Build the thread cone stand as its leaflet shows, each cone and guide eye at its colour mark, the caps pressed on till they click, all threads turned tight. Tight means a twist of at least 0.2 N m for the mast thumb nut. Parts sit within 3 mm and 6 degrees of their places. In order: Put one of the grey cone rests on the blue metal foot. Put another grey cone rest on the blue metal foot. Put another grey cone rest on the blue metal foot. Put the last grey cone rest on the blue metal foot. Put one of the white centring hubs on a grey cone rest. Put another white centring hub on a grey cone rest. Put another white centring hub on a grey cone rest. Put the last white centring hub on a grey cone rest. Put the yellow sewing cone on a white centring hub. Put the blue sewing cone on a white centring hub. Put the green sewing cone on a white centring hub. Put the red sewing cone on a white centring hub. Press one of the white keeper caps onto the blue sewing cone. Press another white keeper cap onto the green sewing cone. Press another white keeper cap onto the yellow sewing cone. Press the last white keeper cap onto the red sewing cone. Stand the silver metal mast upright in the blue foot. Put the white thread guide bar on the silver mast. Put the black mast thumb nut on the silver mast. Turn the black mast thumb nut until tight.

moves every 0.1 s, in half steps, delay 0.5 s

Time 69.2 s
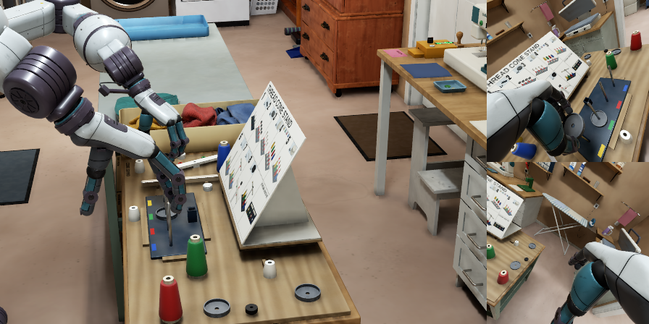C523 R452635531501600500599499516119t521486652i530630654m506630655e329528545 L442695717500600499409500540048t521483653i534411654m509417655e359623826

L500512500
L500514500
L500514500
L500510500
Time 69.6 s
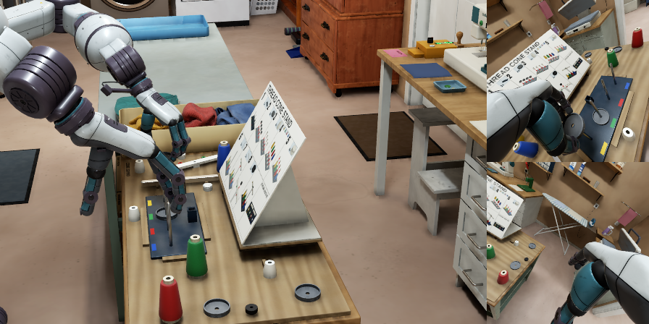C523 R452635531501600500599499516119t521486652i530630654m506630655e329529545 L443695719499600500409499540048t521483653i534411654m509417655e358623826

hold
hold
hold
L500520500502498499500
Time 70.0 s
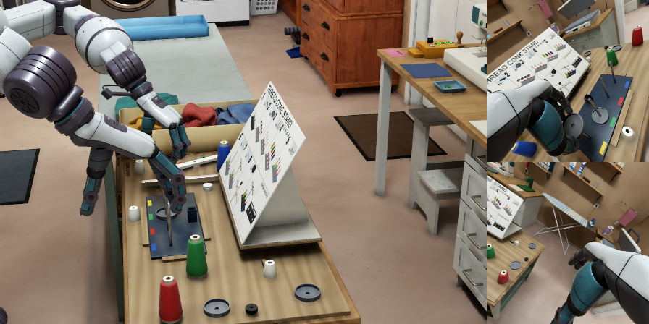C523 R452635531501600500599499516119t521486652i530630654m506630655e329529545 L443698719499600500409499540048t521483653i534411654m509417655e359624826

L500542500
L500564500e508522497
L501574502
L501578502
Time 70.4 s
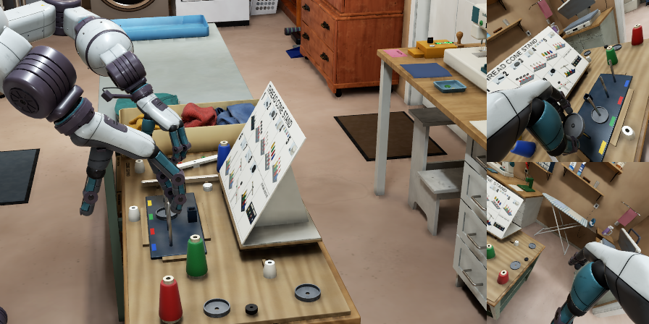C523 R452635531501600500599499516119t521486652i530630654m506630655e329528545 L443699719499600500409499540048t521483653i534412654m509417655e359625826

L498576501
L500562500500500500500t501485498i499507499m500508498
L500548500t501492499i499506500m500506499
L499532498i499506500m500506499e505510496
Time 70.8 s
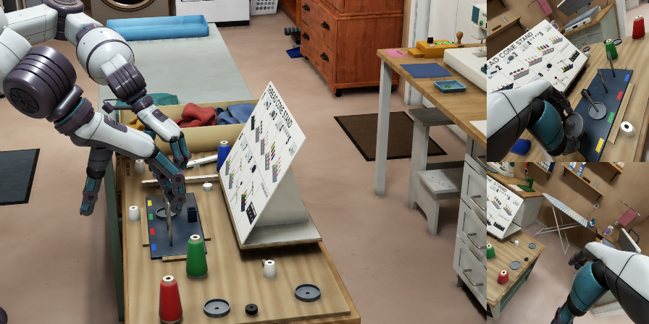C523 R452635531501600500599499516119t521486652i530630654m506630655e329529545 L443709719499600501408499540048t521482653i534411654m509417655e360628825

L496518498t500496499i500507499m500507498
L498492501t500496499i500509498m500508498
Li500507499
L496494501t500498500
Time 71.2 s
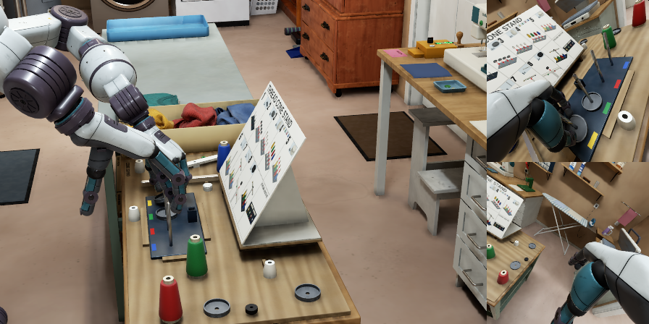C523 R452635531501600500599499516119t521486652i530630654m506630655e329529545 L443723719499600501408499540027t522467652i533417653m509423653e361636824

L496500498
hold
hold
L500500500500500500500
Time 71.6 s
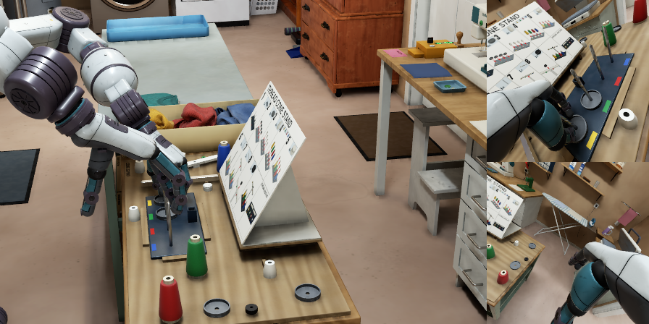C523 R452635531501600500599499516119t521486652i530630654m506630655e329528545 L444725719500600501408499540018t522462651i534422653m509425654e362637824

hold
hold
hold
L500500500500500500500
hold
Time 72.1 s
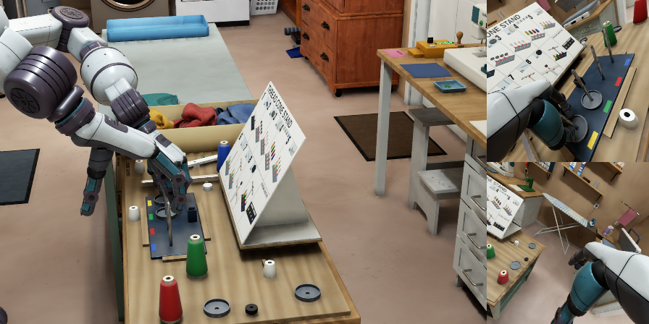C523 R452635531501600500599499516119t521486652i530630654m506630655e329528545 L444725719500600501408499540016t522461651i533423654m509426654e362637824

hold
hold
L500500500
hold
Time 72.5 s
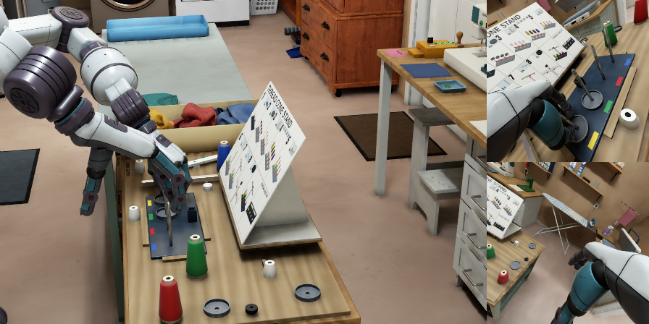C523 R452635531501600500599499516119t521486652i530630654m506630655e329528545 L444725719500600501408500540015t522461651i533424654m509428653e362637824

hold
hold
hold
Lt500501500i500499500m500499500
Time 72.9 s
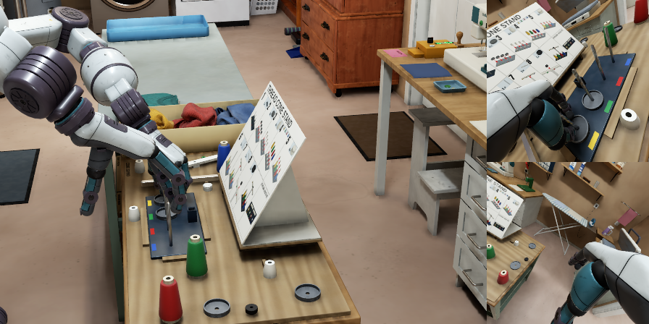C523 R452635531501600500599499516119t521486652i530630654m506630655e329528545 L444725719500600501408500539014t522461651i533424653m509429653e362637824

Lt500506501i500494501m500492501
Lt499510502i500489501m500486501
Lt499510502i500489501m500484502
Lm500489501
Lt499505501
Lt499505501
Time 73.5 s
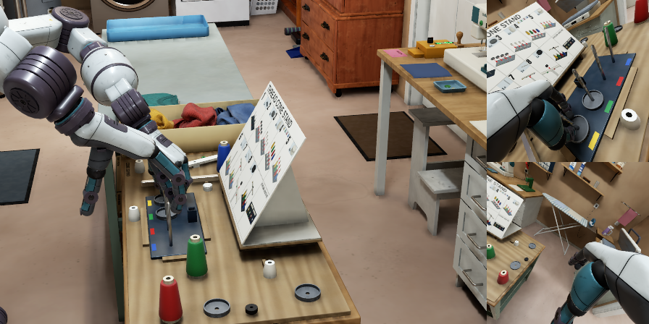C523 R452635531501600500599499516119t521486652i530630654m506630655e329528545 L444725719500600501408500539014t522461651i533424653m509429653e362637824

Lt499505501
Lt499506500
Lt499506500
hold
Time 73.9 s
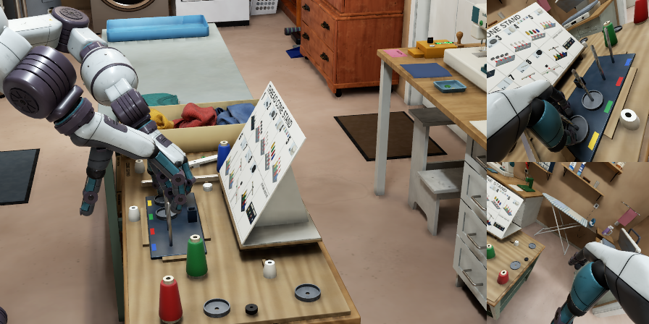C523 R452635531501600500599499516119t521486652i530630654m506630655e329528545 L444725719500600501408500540036t522469653i533413654m509413654e362637824

Lt498506501
Lt498506501
hold
Lt498506501
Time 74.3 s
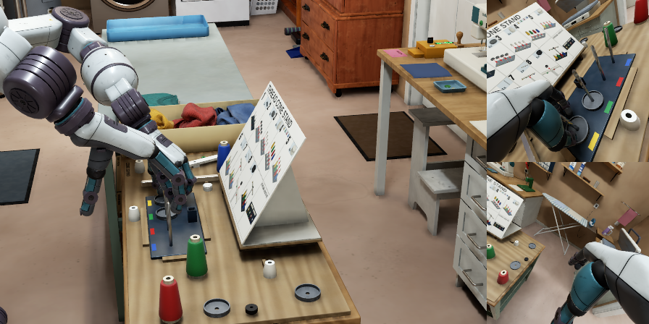C523 R452635531501600500599499516119t521486652i530630654m506630655e329528545 L444725719500600501408500539038t522470653i533412655m509412654e362637824

Lt497507501
hold
L496484501
L492456499501500502500t497506501
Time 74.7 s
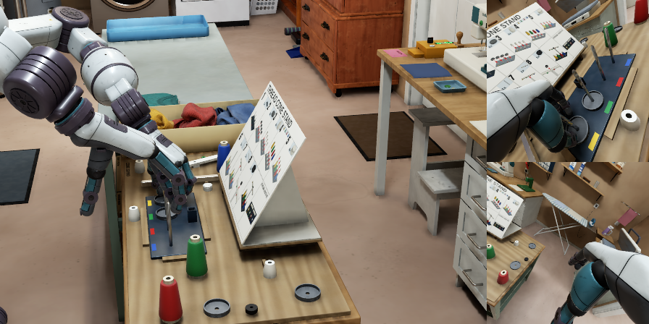C523 R452635531501600500599499516119t521486652i530630654m506630655e329528545 L444725719500600501408500539039t522471653i533412655m509412654e362637824

L494424499t500499500m500501500
L496404498t501495499e492446509
L499394498
L502390499
L504404505498500501500
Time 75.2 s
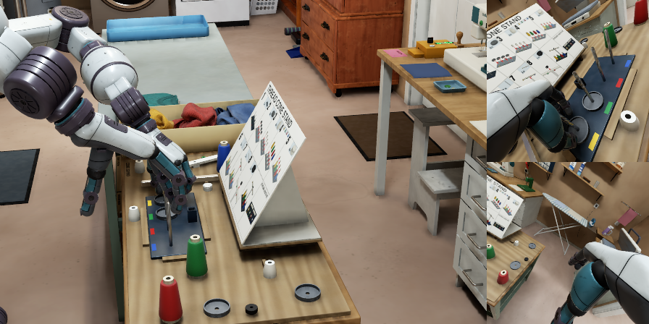C523 R452635531501600500599499516119t521486652i530630654m506630655e329528545 L444723719500600501408499539044t520476654i533412655m509412654e362637824

L510424513498498501500e490462503
L523450536500496503500
L539468563501494502500
L550488583500494500500
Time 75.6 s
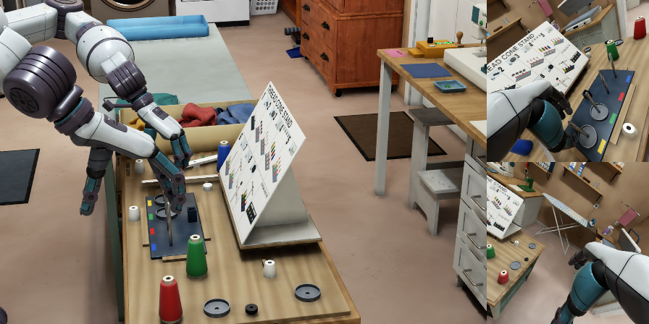C523 R452635531501600500599499516119t521486652i530630654m506630655e329528545 L443702719500600502408499539040t521472653i533412655m509412654e360627825

L556498591499494498500
L557510593500492500500e477502510
L556514591500492500500e485500507
L557518590500492500500e491506505
